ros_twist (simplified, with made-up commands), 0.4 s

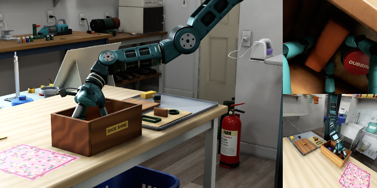R 610 208 41, 10 16 -98, -52 -84 -19, 64, tips 0 -40 153, 35 20 153, -35 20 152. Base. Camera 334 1629 512, 7 -97 -23, -100 -7 1

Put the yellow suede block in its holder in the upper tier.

twist: {linear: {x: -0.004, y: -0.015, z: 0.142}, angular: {x: 0.02, y: 0.01, z: -0.04}}
gripper: {position: 0.063}
thumb: {thumb_x: 0.000, thumb_y: 0.000, thumb_z: 0.000}
index: {index_x: 0.000, index_y: 0.000, index_z: 0.000}
middle: {middle_x: 0.000, middle_y: 0.000, middle_z: 0.000}
cmd_vel: {linear: {x: 0.000, y: 0.000}, angular: {z: 0.000}}
